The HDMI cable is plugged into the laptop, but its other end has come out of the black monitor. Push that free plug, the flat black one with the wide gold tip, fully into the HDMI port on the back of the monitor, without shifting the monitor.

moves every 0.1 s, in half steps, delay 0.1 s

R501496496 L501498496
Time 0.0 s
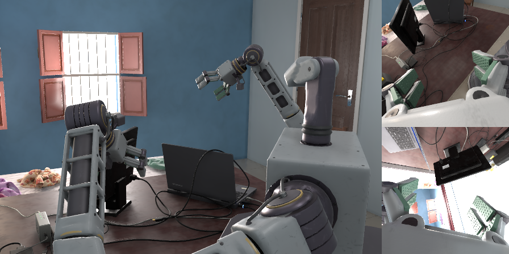C511 R514536628426561529439457434112e613584604 L454573484514567573599496485112e467595365

hold
Re490502503
hold
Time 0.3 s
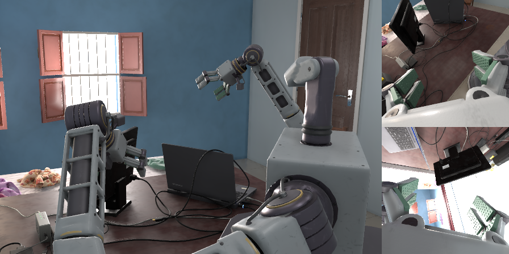C511 R514536628426561529438457434112e613584604 L454573484514567573599496485112e467595365

Re486506503
hold
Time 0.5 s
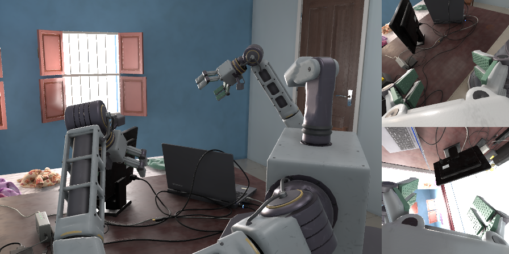C511 R514536628426561529438457434112e611585604 L454573484514567573599496485112e467595365

Re486506503
hold
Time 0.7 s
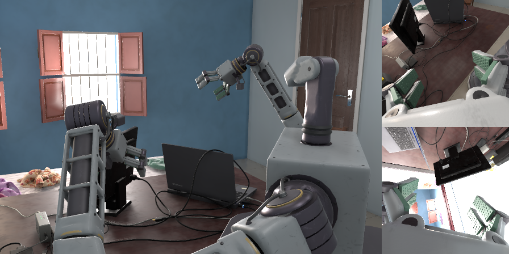C511 R514536628426561529438457434112e610586604 L454573484514567573599496485112e467595365

Re486506503
hold
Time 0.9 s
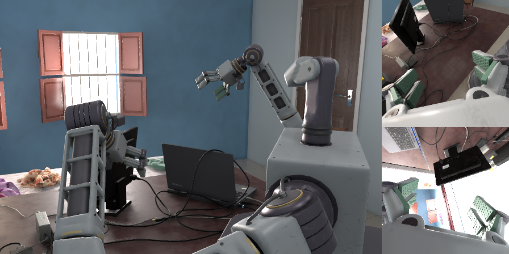C511 R514536628426561529438457434112e609587605 L454573484514567573599496485112e467595365

Re484508502
hold
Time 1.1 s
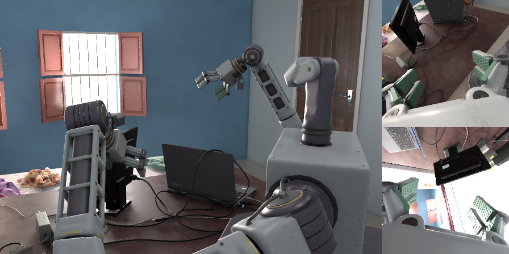C511 R514536628426561529438457434112e607588605 L454573484514567573599496485112e467595365

Re484510502
Re480512503
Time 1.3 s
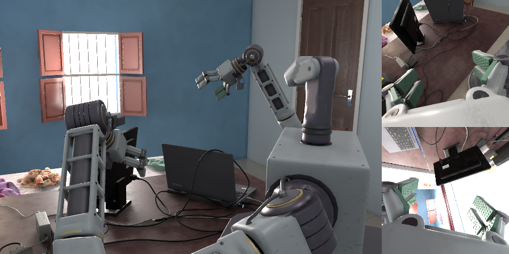C511 R514536628426561529438457434112e606589605 L454573484514567573599496485112e467595365

Re480510503
Re480508503 L501496498
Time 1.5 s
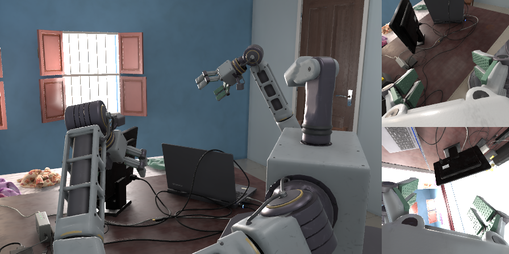C511 R514536628426561529439457434112e603590605 L454573484514567573599496485112e467595365

hold
hold
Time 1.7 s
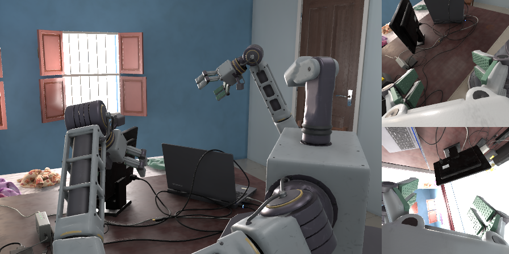C511 R514536628426561529439457434112e602591606 L454573484514567573599496485112e467595365

hold
R493518491500500500493
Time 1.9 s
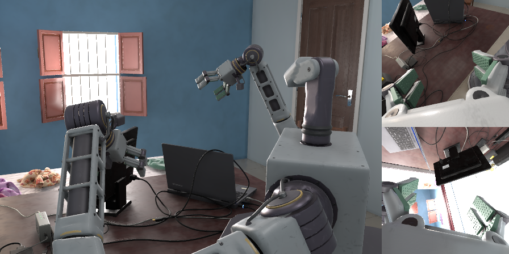C511 R514536628426561529438457434112e602591606 L454572484514567573599496485112e467595365

R481544484500500500486
R469568479498504499500
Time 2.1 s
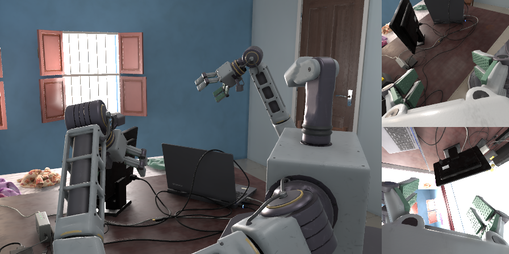C511 R512541627426561529438457434098e600595605 L454572484514567573599496485112e467595365

R465576475494510500493
R466570471486520497500
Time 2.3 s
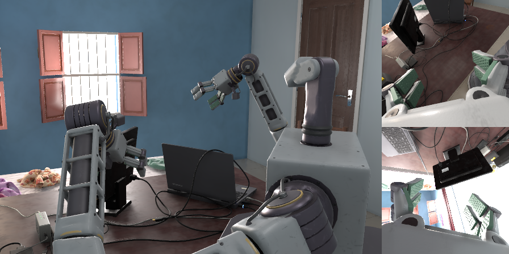C511 R508550625427562530436455437091e599601603 L454573484514567573599496485112e467595365

R472558474481528494493
R475552477479530494500
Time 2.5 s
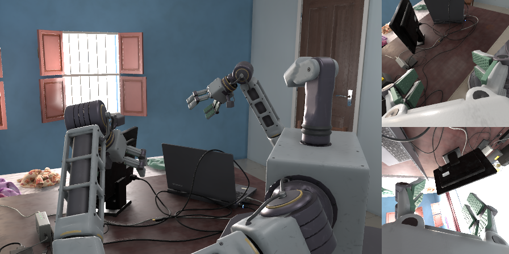C511 R505557622432566533429453448084e599603603 L454573484514567573599496485112e467595365

R473552476478530496493
R473552476478530496500
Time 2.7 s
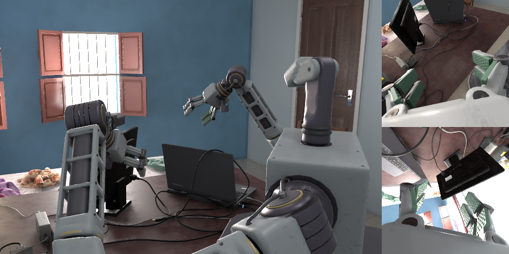C511 R501563620437570534423450460077e600602603 L454572484514567573599496485112e467595365

R473552476479532494493
R473552476479532494500e513456511
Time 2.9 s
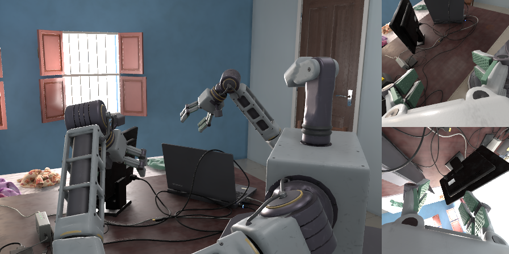C511 R498569618443574536418449474070e600599604 L454573484514567573599496485112e467595365

R474550474478530496493e521440513
R474550474478530496500e510440513
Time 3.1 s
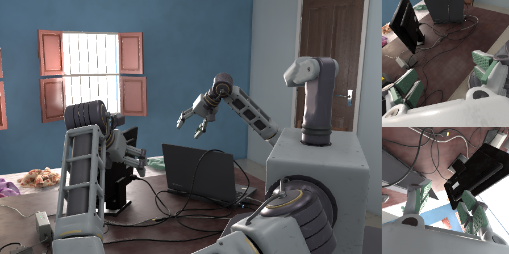C511 R495575615449578536415449488063e602593605 L454572484514567573599496485112e467595365

R475548477478528496494e502438512
R478540480482524497500
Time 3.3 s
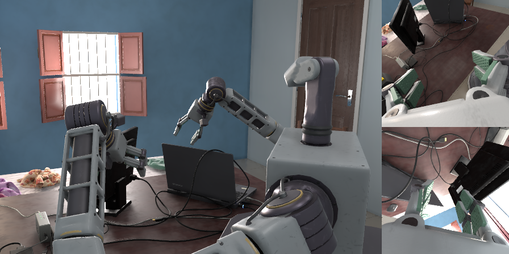C511 R492581613454582535413451502056e602587606 L454573484514567573599496485112e467595365

R486534486486520499500e491468505
R488528487487518499500e475506503
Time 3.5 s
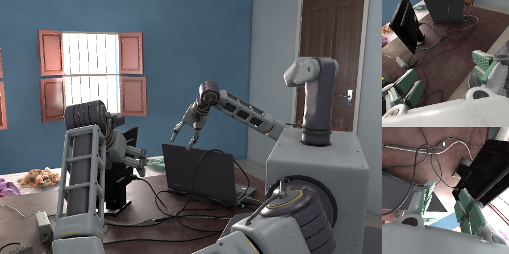C511 R490585612458584534413452512057e602583607 L454573484514567573599496485112e467595365

R485532483486518499493
R480540481483524495500
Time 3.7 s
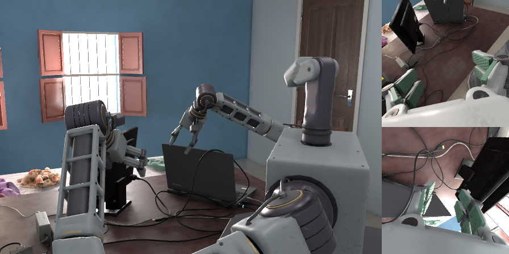C511 R488589610461586532414454520049e599585607 L454572484514567573599496485112e467595365

R475552477481528494493
R473554476478530496500e443532497
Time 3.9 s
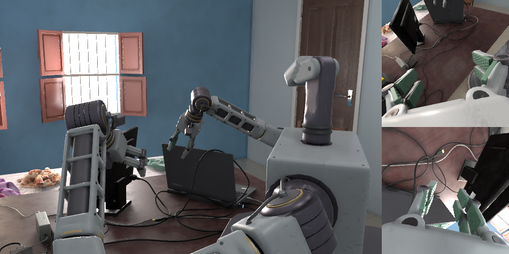C511 R485595608466590529416458533042e592591607 L454573484514567573599496485112e467595365

R476554480478532496493e452522496
R478554480478532496500e457518496
